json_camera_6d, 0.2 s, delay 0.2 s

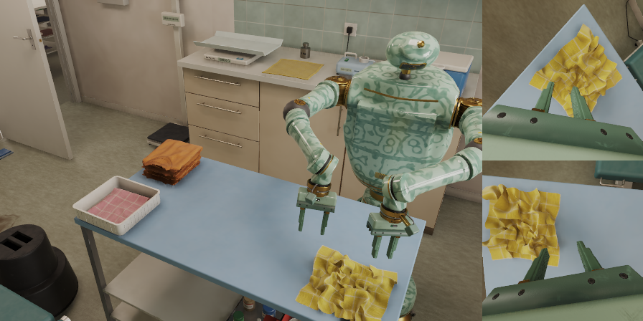R 213 205 1273, -9 94 34, -98 -15 15, 55. L 403 265 1201, -8 91 40, -100 -5 -8, 33. Base. Camera 1001, -2 -85 -52
{"right": {"position": [0.213, 0.205, 1.273], "rotation": [-0.190, 0.315, -0.930, -0.978, -0.147, 0.150], "gripper": 0.055}, "left": {"position": [0.403, 0.265, 1.201], "rotation": [0.058, 0.403, -0.913, -0.995, -0.049, -0.085], "gripper": 0.033}, "base": [0.000, 0.000, 0.000]}

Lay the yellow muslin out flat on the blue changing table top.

{"right": {"position": [0.234, 0.217, 1.304], "rotation": [-0.076, 0.382, -0.921, -0.996, -0.078, 0.050], "gripper": 0.049}, "left": {"position": [0.417, 0.273, 1.221], "rotation": [-0.233, 0.417, -0.879, -0.970, -0.158, 0.183], "gripper": 0.033}, "base": [0.000, 0.000, 0.000]}
